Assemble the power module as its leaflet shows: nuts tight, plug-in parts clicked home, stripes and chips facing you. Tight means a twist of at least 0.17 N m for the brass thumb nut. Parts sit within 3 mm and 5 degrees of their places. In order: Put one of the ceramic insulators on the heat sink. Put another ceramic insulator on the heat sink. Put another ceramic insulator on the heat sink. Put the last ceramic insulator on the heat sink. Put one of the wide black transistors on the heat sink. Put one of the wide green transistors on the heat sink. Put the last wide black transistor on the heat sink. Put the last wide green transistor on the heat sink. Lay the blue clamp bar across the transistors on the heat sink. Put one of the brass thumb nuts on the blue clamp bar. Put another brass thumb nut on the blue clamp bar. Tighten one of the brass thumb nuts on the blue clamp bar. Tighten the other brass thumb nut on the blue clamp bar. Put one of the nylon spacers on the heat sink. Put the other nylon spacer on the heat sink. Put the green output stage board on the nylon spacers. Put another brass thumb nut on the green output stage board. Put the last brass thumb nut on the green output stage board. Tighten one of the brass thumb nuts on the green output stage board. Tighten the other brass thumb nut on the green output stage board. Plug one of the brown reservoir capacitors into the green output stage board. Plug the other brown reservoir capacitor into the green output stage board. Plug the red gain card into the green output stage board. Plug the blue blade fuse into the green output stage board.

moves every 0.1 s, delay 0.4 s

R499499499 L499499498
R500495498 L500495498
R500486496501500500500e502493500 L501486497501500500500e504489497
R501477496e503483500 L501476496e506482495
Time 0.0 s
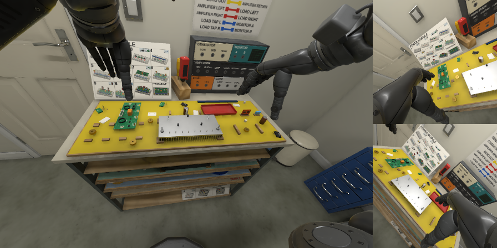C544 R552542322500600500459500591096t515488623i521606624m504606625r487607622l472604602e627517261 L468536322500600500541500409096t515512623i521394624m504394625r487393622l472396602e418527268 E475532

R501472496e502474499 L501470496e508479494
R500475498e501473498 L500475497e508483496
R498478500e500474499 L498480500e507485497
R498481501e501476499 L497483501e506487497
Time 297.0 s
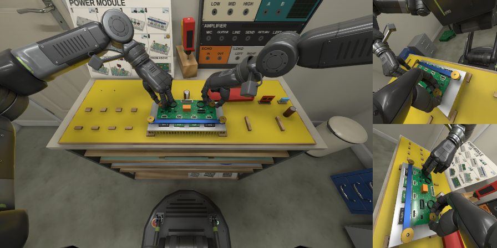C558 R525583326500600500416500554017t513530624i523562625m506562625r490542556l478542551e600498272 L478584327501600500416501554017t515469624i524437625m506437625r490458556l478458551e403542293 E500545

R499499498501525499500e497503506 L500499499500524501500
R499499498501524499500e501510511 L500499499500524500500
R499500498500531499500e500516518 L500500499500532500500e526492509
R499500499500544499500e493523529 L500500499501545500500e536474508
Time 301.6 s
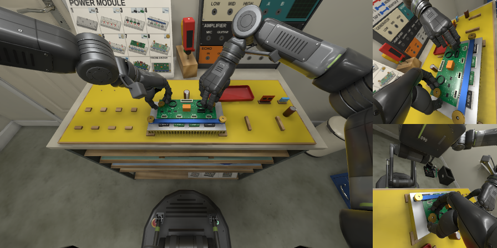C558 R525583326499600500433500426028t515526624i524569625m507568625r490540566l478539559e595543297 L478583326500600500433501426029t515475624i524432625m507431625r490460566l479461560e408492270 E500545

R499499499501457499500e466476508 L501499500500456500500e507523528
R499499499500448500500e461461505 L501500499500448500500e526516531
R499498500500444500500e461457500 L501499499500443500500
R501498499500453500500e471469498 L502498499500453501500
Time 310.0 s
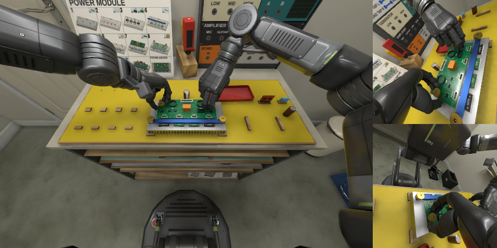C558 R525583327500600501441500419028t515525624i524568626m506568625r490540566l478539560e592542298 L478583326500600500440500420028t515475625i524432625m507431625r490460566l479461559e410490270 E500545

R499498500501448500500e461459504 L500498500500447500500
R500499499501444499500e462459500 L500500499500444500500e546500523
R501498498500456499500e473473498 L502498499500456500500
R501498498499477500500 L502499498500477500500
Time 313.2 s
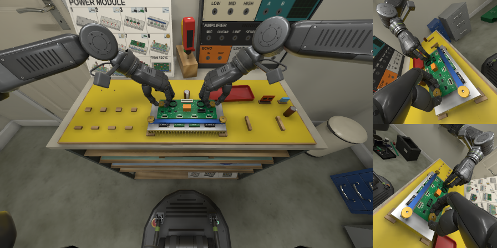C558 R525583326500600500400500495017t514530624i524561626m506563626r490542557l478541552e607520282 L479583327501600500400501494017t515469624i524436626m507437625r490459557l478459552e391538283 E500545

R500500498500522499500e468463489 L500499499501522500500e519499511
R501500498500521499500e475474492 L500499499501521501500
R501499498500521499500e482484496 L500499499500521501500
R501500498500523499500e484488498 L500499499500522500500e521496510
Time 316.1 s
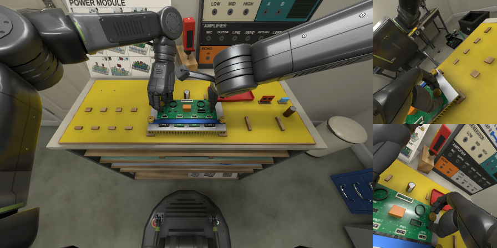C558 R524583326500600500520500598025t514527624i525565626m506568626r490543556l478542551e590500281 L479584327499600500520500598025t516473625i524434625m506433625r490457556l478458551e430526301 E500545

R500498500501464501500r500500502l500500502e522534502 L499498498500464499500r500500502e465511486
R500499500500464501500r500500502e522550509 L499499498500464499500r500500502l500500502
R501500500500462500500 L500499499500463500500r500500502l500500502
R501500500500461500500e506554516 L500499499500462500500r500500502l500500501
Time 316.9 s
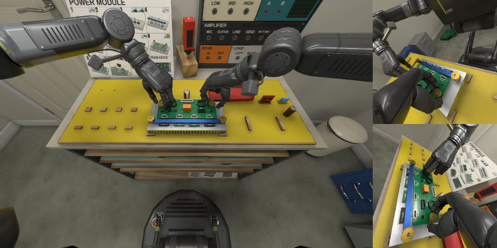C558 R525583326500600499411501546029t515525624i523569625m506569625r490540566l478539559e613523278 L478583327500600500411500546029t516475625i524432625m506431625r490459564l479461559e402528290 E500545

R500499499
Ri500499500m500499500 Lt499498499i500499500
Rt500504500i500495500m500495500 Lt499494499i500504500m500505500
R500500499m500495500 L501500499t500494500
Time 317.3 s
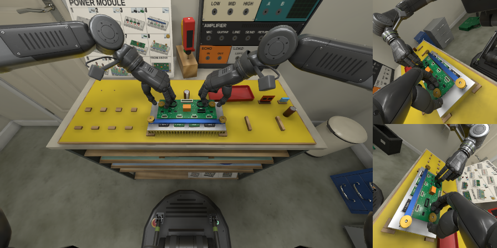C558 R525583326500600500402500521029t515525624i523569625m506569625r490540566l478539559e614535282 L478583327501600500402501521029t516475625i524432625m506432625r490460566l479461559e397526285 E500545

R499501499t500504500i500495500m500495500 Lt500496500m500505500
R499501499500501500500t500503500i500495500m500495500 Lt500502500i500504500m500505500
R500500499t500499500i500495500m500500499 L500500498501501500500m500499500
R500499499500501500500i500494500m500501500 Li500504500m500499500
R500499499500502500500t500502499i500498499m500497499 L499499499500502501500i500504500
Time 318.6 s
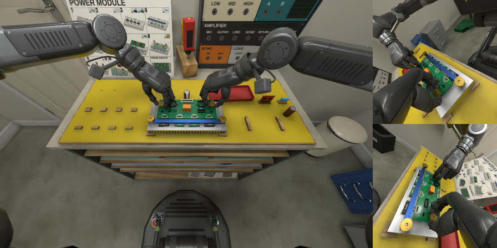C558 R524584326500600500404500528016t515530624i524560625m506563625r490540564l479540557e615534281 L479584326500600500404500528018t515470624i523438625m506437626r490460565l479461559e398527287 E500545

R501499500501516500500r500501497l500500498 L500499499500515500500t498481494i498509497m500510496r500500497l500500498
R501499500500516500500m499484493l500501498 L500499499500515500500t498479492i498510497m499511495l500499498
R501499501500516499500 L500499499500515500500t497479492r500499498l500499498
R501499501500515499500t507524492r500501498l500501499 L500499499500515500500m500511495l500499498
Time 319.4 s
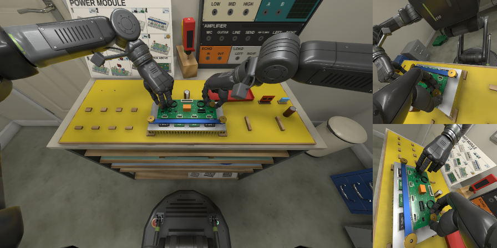C558 R524584326500600500426500567015t512531624i524558625m507563626r490541558l479540552e615528279 L478584327501600500426501568014t519468623i523439625m505438625r491460558l479460553e407530294 E500545

R501499500500516500500 L500499499500515500500
R501499500500512500500 L501499499501511500500t493480492i499510496r500498499
Rt509524491m499483492r500501500
L501499499500502501500
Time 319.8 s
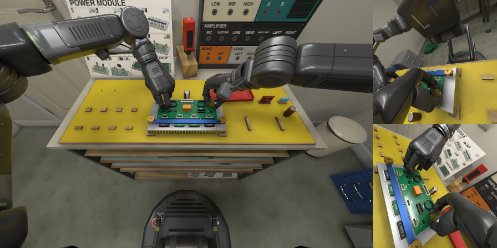C558 R524584326500600500442500582015t512531624i524558625m507563626r490542556l478541551e613526280 L478584327501600500443501582014t519468623i523440625m506438625r490459557l478459551e412531297 E500545

Rt511525491i498491497m498483492
Lt491480492m500510496
Rt510524491m498484492 Lt494481493i499509497m500509496
Rt504512497i499496498m500492497 Lt495491497i499504499m500504498
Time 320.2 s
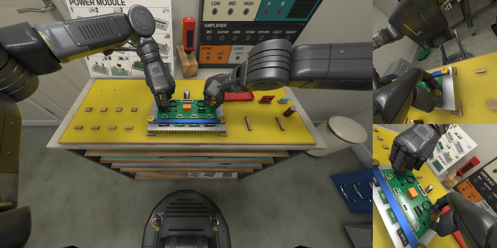C558 R524584326500600500455500590014t511531624i524557625m507563626r490542556l478542551e611524281 L478584326501600500456500590014t519468623i523440625m506438625r490457556l478458551e416531298 E500545

Rt499500500i500500499m501500500 L501498499t501500500i500499500m499500500
Rt499499500i500501500m501501500 Lt500501500m500499500
Rt500498500i500502500m500501500 Lt500501500i500498500m500498500
Rt500498500i500502500m500501500 Lt499502500i500498500m500498500
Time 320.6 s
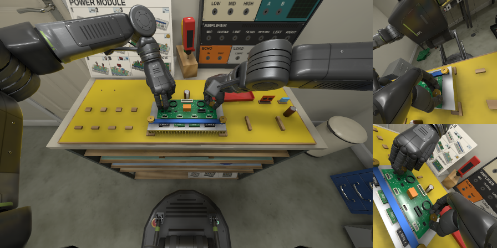C558 R524584326500600500455500590015t513530624i524557625m506563626r490543556l478542551e611524281 L478584326500600499456501590014t519468623i524440625m506438625r490457556l478458551e416531298 E500545

Rt500497500i500503500m500503500 Lt499503500i500497500m500497500
R501499499t501495500i500509500m499505499r500500503l500500502 Lt499503500i500497500m500497500
Rt502497500i499510500m499503499r500499504l501498505
Rr500496505l500498503 L499499499t498501500i500497500m500498500r500501502l500501501
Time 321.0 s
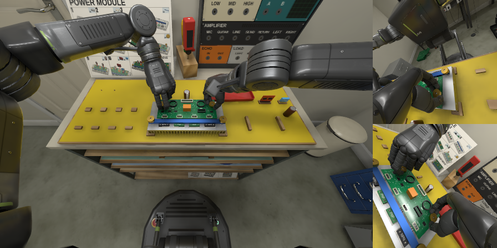C558 R524584326500600500456500590018t512529624i524559625m508565626r490543556l478542551e611524281 L479584326500600499456500590018t520470624i524438625m506437625r490457556l478458551e416531298 E500545

Rt502501500i500502500r500498505l501498505 Lt497501500r500502506l501502506
Ri500499500r500500504l501499504 Li500498500m500498500r500501504l500502504
R499498499i500498500r500501503l501499504 Lt498501501r500503504l501502504
Rr500500502 Lt498501501i500499501r500502504l501501503
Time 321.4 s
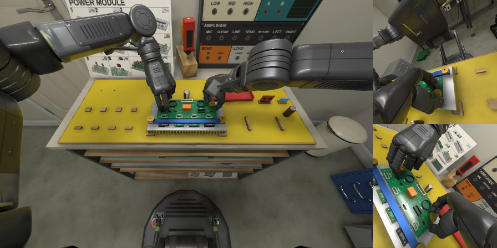C558 R524584326500600500456500590029t513524624i524568625m507569625r490543558l478541553e611524281 L479584326500600500456500590025t519473624i524435625m506433625r490457556l478458551e416531298 E500545

Rr500500502l500500501 Ll501501503
Rr500500501
Rr500500501 Lr500500502l500500502
Lr500499502
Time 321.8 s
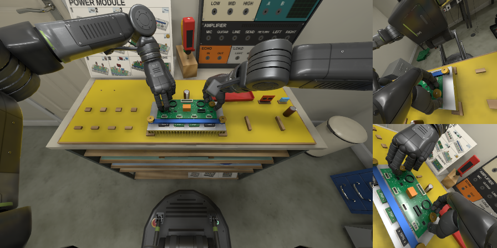C558 R524584326500600500456500590029t514525624i524569625m507569625r490541564l479539558e611524281 L478584326500600500456500590028t516474624i524432625m506431625r490459561l478461555e416531298 E500545

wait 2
R500499499500490500500 L500498499500490500500
R501499499500473500500 L499498499500473500500e479496490
R501498499500463500500 L499498499500462499500
R500498498500460500500 L499498499501460499500e468492481
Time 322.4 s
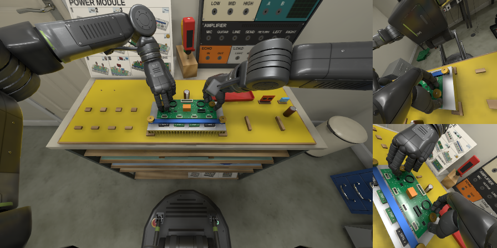C558 R524583326500600500456500590029t515525624i524569625m507569625r490541566l479539559e610524281 L478584326500600500456500590029t515475625i524432626m506431625r490460566l479461559e416531298 E500545

R500499499500459500500 L499499499501460500500
R501499500500459500500 L499498499500459500500
R500499500501468501500 L500498499500468499500e479491482
R499498499501483501500 L500498499500484499500
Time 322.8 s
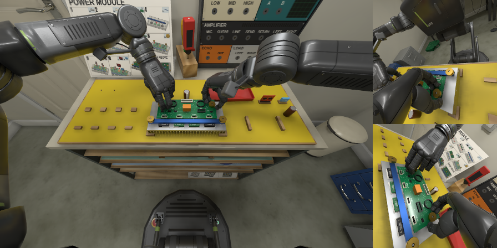C558 R525583326500600499430501572029t515525624i523568625m507569625r490541566l479539559e614527279 L478583326500600500430500572029t515475625i524432626m506431625r490460566l479461560e408530294 E500545

hold
hold
hold
R500501499t500504500i500496500m499495500 L500500499t500494500i500507500m500504501
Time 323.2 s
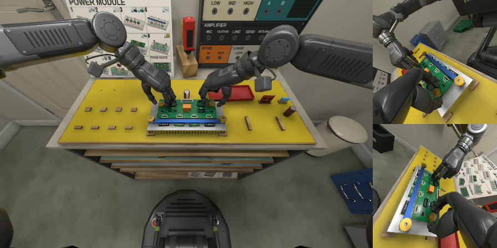C558 R525583326501600500404501530029t515525624i524568625m507569625r490541566l479539559e614534281 L478583327500600500404500529029t515475625i524432626m506431625r490460566l479461560e397526286 E500545

R500502498 L501501498
Rt500504500i500496500m500495500 Lt500494499i500507499m500504500
Rt500504500i500496500m500495500 L500500499t500497500i500507500m500505500
R500499499500501499500t500504500i500496500m500499500 L500499499500501500500t500500499i500504500m500505500
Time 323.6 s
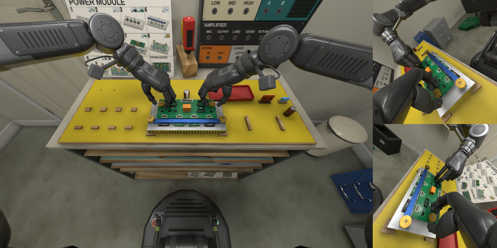C558 R525583326500600500402500521029t515525624i524568625m507569625r490541566l479539559e614535281 L478583326500600500402500521029t515475625i524432626m506431625r490460566l479461560e397525285 E500545

Rt500499500i500496500 L500499499t500499500i499502500m501500500
R500499499500502500500t500501500i500499500m500498499 L500500500500502500500t501487496i498506497m500504497r500500499l500499499
R500499499500503500500t501511497i499496498m500492497r500500499l500500499 L499500500500503500500t502476492i498510495m500508495r500500497l501500498
R500499499500508500500t502522493i498491496m500488495r500500497l501500497e500494498 L500499499501507500500t503471488i498515494m499512494l501500497
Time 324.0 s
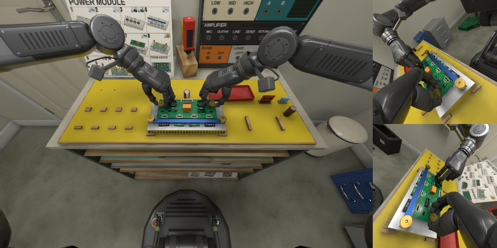C558 R525583326500600500402500522019t515529624i524563625m506564626r490541566l479539559e614535281 L479583326501600500402501522018t515471625i524439626m506436626r490460566l479461560e397525286 E500545

R500499499500512500500t503525491i498489496m499487495 L500498499501512500500t503472489r500500497l501500497
R500499499500514500500m499487495r500500497l501501497 L500498499500515500500t501473490r500500497
R500499499500515500500t504524491r500500497l501501497 L501498499500515500500t500474490r500500497l501500498
R500498500500516500500t506526490i498489496m500486494 L501498500500515500500m500512495r500500497l500500498
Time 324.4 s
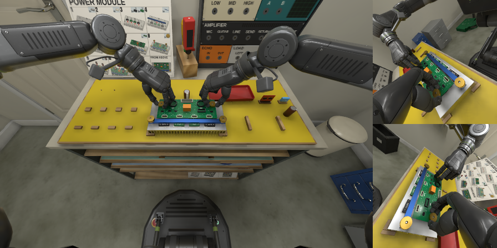C558 R525584326501600500403501525017t515530624i524561625m506564625r490541565l478539559e614534281 L479584326500600500403501526016t516469624i524439625m506437625r490460564l479461558e397526286 E500545

R500498500501516500500t507527489r500500497l500500498e500490497 L501498499500515500500
R500499500501515500500m499485493l500500498 L501498499500516500500r500499497l500500498
R500498500500515500500t509526489r500501497l500500498 L501498499500516500500e514502509
R500498501500515500500 L501499499500515500500t495475490l500499498
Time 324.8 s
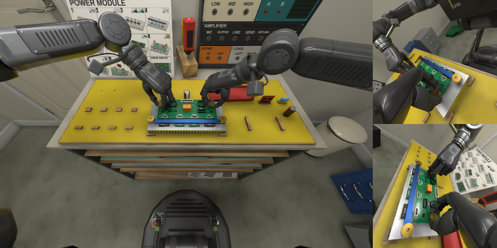C558 R525584326501600499411501545015t512532624i524560624m506563625r490541561l479540555e615532280 L478584327500600500410500544013t518468624i525441625m505438624r490460561l479461555e401528289 E500545

R500498501501515500500t512526490r500501498l500501499 L501499499500515500500m501510496r499499498
R500498501501516500500 L500498499500515500500
R500498501500516500500e494491502 L500499499500516500500t492475490r500499499l500499499e515498507
R501498501500516500500t513527489r499501499l500501499 L501499499500516500500
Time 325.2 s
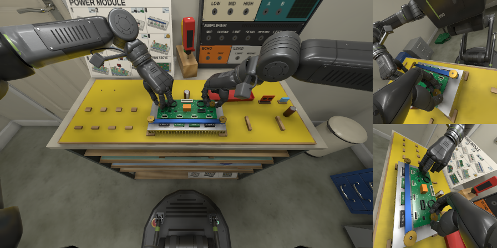C558 R524584326500600499422501563014t509532623i524559624m505564625r490541558l479540553e615528279 L478584327501600500422501563012t521467624i525441625m505439624r490459558l479461553e405530293 E500545

R501498501500516499500 L501499499500515500500t491475489r500498499l500499499
R501498501500516499500 L501499498500515500500
R501498501501515500500 L501499498501515501500t490475489l500499500
R501498501501510500500t515527489r500501499 L501499499501510501500
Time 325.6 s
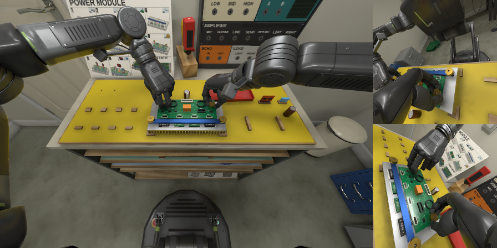C558 R524584326500600499437500578014t509532623i524559624m505563625r490542557l478541552e613525279 L478584327501600500438501578012t521467624i525441625m505439624r490458556l478459551e410530296 E500545

Lt489475489i496512495
hold
L501498499500501500500t487475489i497512495
Rt505525490m500484493
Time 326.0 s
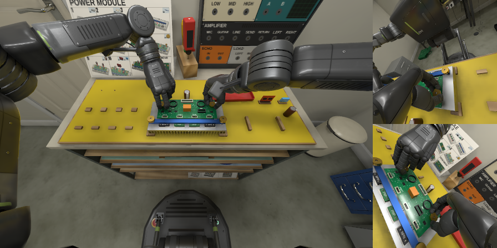C558 R524584326499600500454500589015t509532623i524559624m505563625r490542556l478542551e611523280 L478584327500600500455500589012t521467624i525442625m505439624r490457556l478458551e415531298 E500545

Rt502525490i498490496m500483493
Rt494516493i498492497m500486494 L501499498t495482493i498509496m501509496
Rt492503499i499497499m500493497r500499502l500499501 Lt497494498i499503499m500504499
Rt491489504i500505501m501502499r500498506l501498506 L501498498t501500500i499500500m500501500
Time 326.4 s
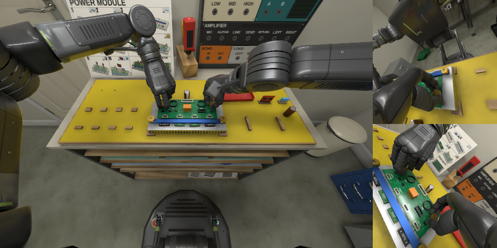C558 R524584326499600500456500590008t523537622i524557624m505563625r490543556l478542551e611523281 L479584327500600500456500590013t520467624i524441625m505438625r490457556l478458551e416531298 E500545

R504499498t490478505i501511501m501508500r500499506l501498505 Lt500501500i500499500m500499500
Rt489475506i501511501m501508500r500499507l501499507 Lt499501500i500498500m500498500
Rt486473506m500507501r500499505 Lt499502500i500498500m500497500
R503502499499500499500t487480503m500502501l500500502 Lt498505500i500493500m500494500r500501501l500501501
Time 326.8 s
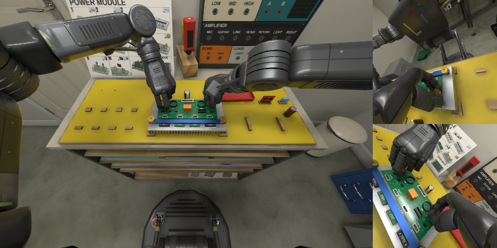C558 R524584326499600500456499590000t527548619i523557624m505561625r490542557l478541551e611523281 L479584326501600500456500590014t521468624i524440625m505438625r490457556l478458551e416531298 E500545

Rt495495500l500500501 Lt495505500i500493500m501495500r500501502l500500503
Rt501504500m500499500 Lt494504500m501498500r500502506l500501503
Lt496501500m501500500r500501504l501502506
Rt503505500 Lm501500500r500502506l501501503
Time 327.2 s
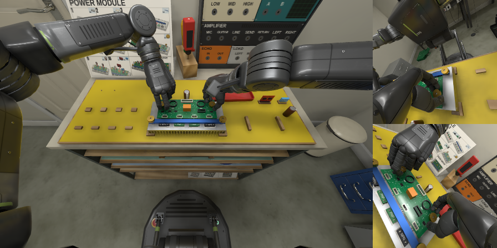C558 R524584326500600500456500590032t515522625i524569625m506569625r490540565l479539559e610523281 L478584327500600500456500590020t521472624i524438625m505435625r490457556l478458551e416531298 E500545

Lr500501505l500500503
Ll500500502
hold
R500498499 Lr500500501
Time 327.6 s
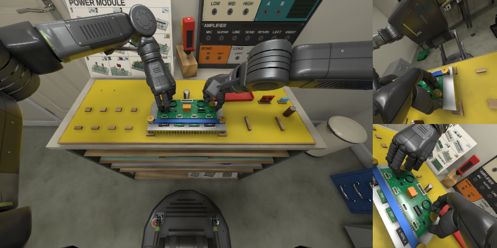C558 R524584326500600500456500590031t513523625i524569625m506569626r490540566l479539560e610523281 L479584326500600500456500590029t516476624i524432625m506432625r490459561l478460555e416531298 E500545

Ll501500501
hold
Ll501501501
hold
R499499499500497500500 L499499499500497500500
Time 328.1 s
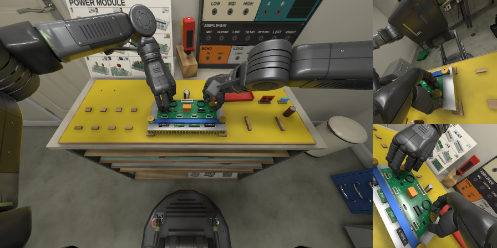C558 R524584326500600500456501590029t515525625i524569625m506569625r490540566l479539560e610523281 L479584327500600500456500590029t516475624i524432625m506431625r490460566l478460558e416531298 E500545

R500499499500483500500 L499498499500483500500
R500499499500468500500e512509492 L499498499500468500500e475496488
R501498499500461500500 L499498499500461500500
R500498498500460500500 L499498498500461499500e469494481
R500499499500460500500i500501501 L499498499501460499500
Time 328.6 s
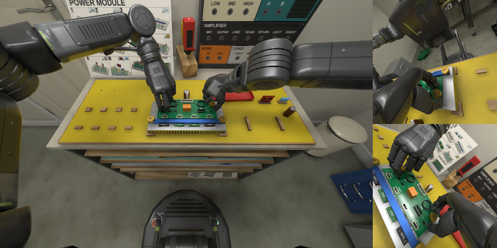C558 R524584326500600499452501588029t515525625i524569625m506569625r490540566l479539560e610523281 L478584327500600500452500588029t516475624i524432625m506431625r490460566l479461560e416531298 E500545

R500499500500461501500 L500498499501461499500e474490479
R500499500500473501500 L500499499500474499500
R500498499501488501500 L500499499500489499500
L500499499500498500500
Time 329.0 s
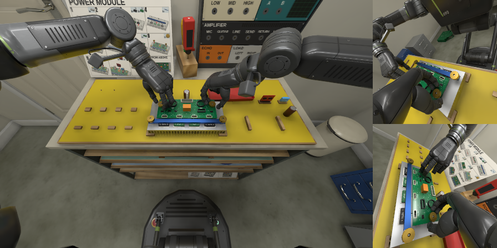C558 R525583326501600499413501550029t515525625i524569625m506569625r490540566l479539560e615527279 L478583326500600500413500550029t516475624i524431625m506431625r490460566l479461560e404529292 E500545

R500499499
hold
hold
hold
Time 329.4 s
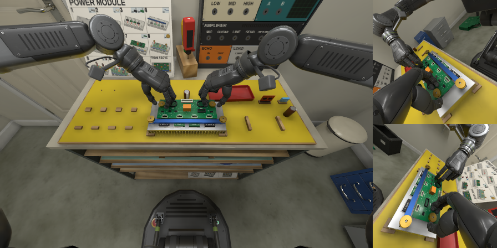C558 R525583326500600500402500521029t515525625i523569626m506569625r490540566l479539560e614533281 L479583327501600500402501521029t516475624i524431625m506431625r490460566l479461560e397526285 E500545

hold
R500499500
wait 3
R499500498t500506500i500494500m500495500 L501500499t499495500i499505500m500505500
R499501498 L501501499
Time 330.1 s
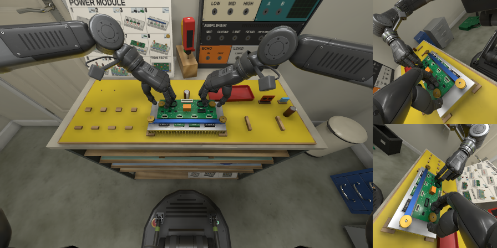C558 R525583327500600500402500521029t515525625i523569626m506569625r490540566l479539560e614533281 L478583327501600500402500521029t516475624i524431625m506431625r490460566l479461560e397526286 E500545

R500501498500501499500t500506500i500493500m500495500 Lt500495500i500505500m500505500
Rt500501500i500493500m500495500 L500500499500501500500t500496500i500505500m500505500
R499499499500501500500i500493500m500499500 Lt500501500i500505500m500500501
Rt501512497i499494498m500495498r500500499l500500499 L500499499500501500500i500503500m500499500
R500499499500502500500t502525491i498491495m500491495r500500497l501500497 L500499499500502500500t501488497i499504499m500505498r500500499l500500499
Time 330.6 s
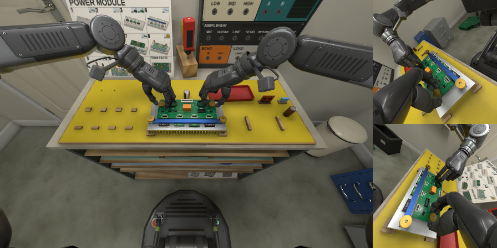C558 R525584326500600500402500521021t515528625i523564626m506564626r490540566l479539560e614533281 L479584327500600500402500521021t515472624i523436625m506435625r490460566l479461560e397526286 E500545

R500499499500503500500t503529489i498489495m499489495 L500499499500503500500t502479494i498508497m499510496r500500497l500500497
R500499499500508500500t502523492i499491496m499491496r500500497l501501497 L500499499500508500500t501486496i499506497m500507497l501500497
R499498499500512500500t502523492i498490497m499490496r500500497l501500498 L500499499500512500500t501484495i499507497m500508497r500500497e509501507
R499498500500514500500t502524491i498489496m500489495l500500498 L500499499500514500500t502481494i499508497m500509496r500500497l501499497
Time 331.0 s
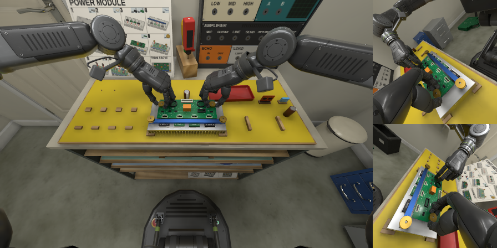C558 R525584326500600500403500522017t515529625i524561626m506562625r490540565l478539559e614533281 L479584327500600500403501522020t515472625i524439626m506436626r490460566l479461560e397526286 E500545

R500498500501515500500t504526490m500488495r500500497l500500498 L500499499501515500500t501480493i498509497
R500498500501516500500t505528488i498488495m500487494l500500498 L500499499500515500500t500480493r500500497l500500498
R500498500500516500500t506529488m499485494r500501497l500501498 L500499499500515500500t499478492i498510497m500510496r500500497l500500498
R499498500500515500500t507529488m499485493l500501498e499489498 L500499499500515500500t498475491i498512496m500512495l500500498
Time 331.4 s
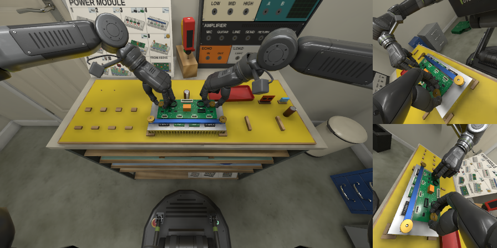C558 R525584326501600499406501535015t514531624i524560625m506563625r490540561l479540555e614532280 L479584327500600500406500535016t516470624i524439625m506438625r490460563l479461556e399527288 E500545

R500498501501515500500t508529488m499484493r500501498 L500499499500515500500t498473489i498513495m500513494r500499498l500499498
R500498501501515500500 L500499499500515500500t497473489
R500498501500516500500t511529488r500501499l500501499 L500499499500515500500r500499498l500499499e514500508
R500498501500516500500 L500499499500515500500t495473489r499499499l500499499
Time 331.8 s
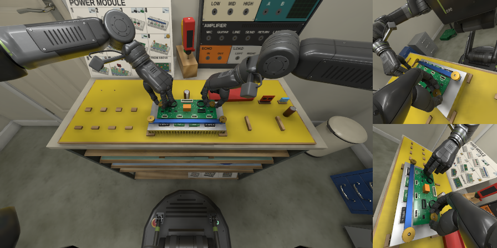C558 R524584326500600499416501554014t511532624i524559624m507564625r490541558l479540553e615529279 L479584327501600500416500554015t518469624i523439625m506438625r490460559l479460553e403529291 E500545

R501498501500516500500 L500499499500515501500
R501498501501516500500t514529488i498491497m498482492r499501499 L500499499500516501500t492474489m499511495r499499499
R500498501501516499500e493492504 L500499499500516500500
R500498501500516499500 L500499499500515500500
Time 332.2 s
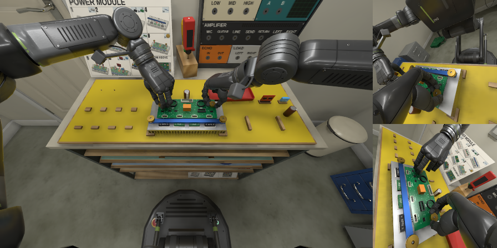C558 R524584326500600499430500571014t509532624i524557624m508565625r490541557l478541551e614525278 L479584326501600500430501571014t521468624i523439625m506439624r491459557l479459552e408530294 E500545

R500498502500515500500t516529488r500501500 L501498500500514500500t489475489r500498499
R501498502500510500500 L501498500500509500500
Rt519530487m498482491 L501498500501504500500
Lt486476489i499511496
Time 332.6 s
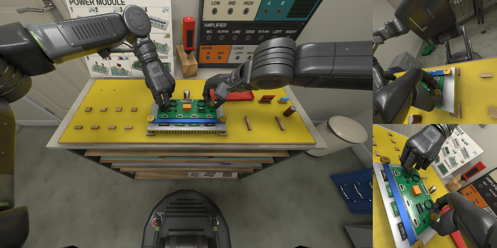C558 R524584326500600500446500584013t509532624i525557624m508564625r490542556l478542551e612523279 L478584327500600499447501585012t522467624i523440624m505440624r490458556l478459551e413531297 E500545

R501498501t520530487
Rt515523492i498494498m498486494 Lt493482493i499508497m501509496
Rt506508498i499498499m499495498 Lt496494498i499502499m501503499
Rt499500500i500501500m500501500 Lt500501500i499499500m500499500
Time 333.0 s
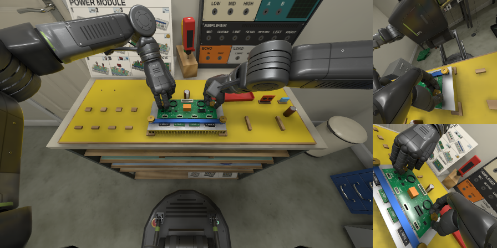C558 R524584326500600499455500589013t508532623i525556624m508564625r490543556l478542551e610521281 L478584327500600500456500590011t522466623i523441624m505439624r490457556l478459551e416532299 E500545

Rt500499500 Lt499501500i499498500
Rt501498500i500502500m500502500 Lt498502500i499498500m500498500
Rt502498500i500503500m500502500 Lt498502500i500498500m500498500
Rt503495500i500508500m500505500r500499501l500499501 Lt497505500i500496500m500495500r500501501l500501501
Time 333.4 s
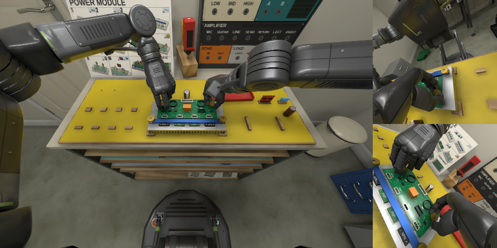C558 R524584326500600499455500590014t508532624i525557624m507565625r490543556l478542551e610521281 L479584327500600500456500590012t524467623i524440624m505439625r490457556l478459551e416531298 E500545

Rt505494500i500510500r500500503l500500503 Lt493506500i500494500m501494500r500501502l501502503
Rt505496501i498509501m499501500r500498506l500499504 Lt491507501i500494501m501496501r500502506l500502505
Rt504499501i498504501r500499504 Lt494503501i500497501r500501504
Rm499498500r500497504l501498504 Lm501500500r500501507l500500502
